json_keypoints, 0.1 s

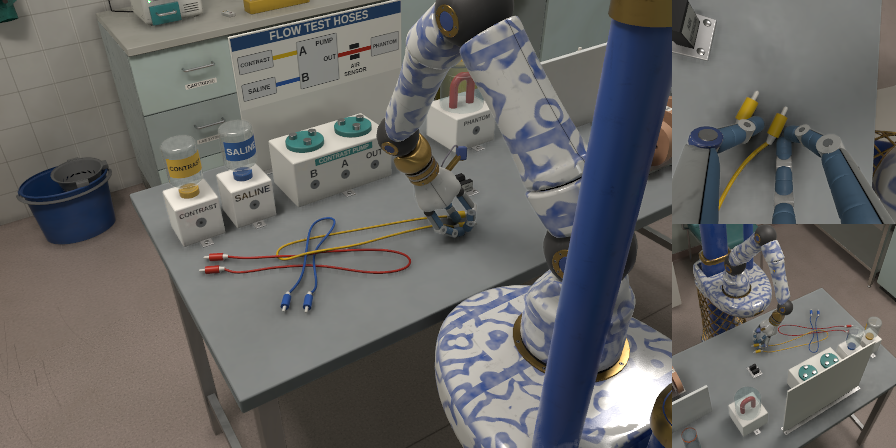R 412 -85 16, -17 -47 -87, -95 32 0, 17, tips 0 -34 147, 8 4 147, -7 4 146. Base. Camera -355 570 720, 74 -37 -57, -48 -87 -6
{"arm": {"points": [431.4, -27.8, 120.2, 429.1, -90.6, 16.3, 393.9, -78.5, 16.4], "thumb": [0.0, -33.8, 146.6], "index": [7.6, 3.9, 146.9], "middle": [-6.6, 3.7, 146.3]}, "base": [0.0, 0.0, 0.000]}

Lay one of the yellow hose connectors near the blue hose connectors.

{"arm": {"points": [431.5, -27.7, 118.9, 421.0, -87.7, 15.1, 402.1, -81.3, 15.2], "thumb": [0.0, -28.8, 146.7], "index": [3.6, 1.9, 146.9], "middle": [-3.6, 1.7, 146.3]}}
